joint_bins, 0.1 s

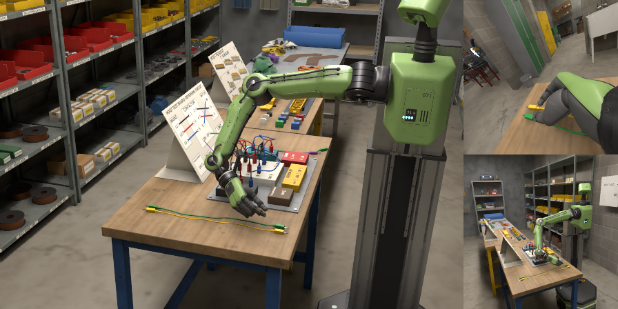R joints -50 80 76 60 113, 291 -421 855, -7 83 -56, 100 8 -1, 8, tips 15 31 124, 16 63 126, 6 43 74, -10 40 66. Torso joints 688. Base. Camera 1728 -122 1676, -88 -25 -40, -27 96 1

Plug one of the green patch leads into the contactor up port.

128 127 129 127 128 20 128 128 128 128 128 128 128 128 128 128 128 128 128 128 128 128
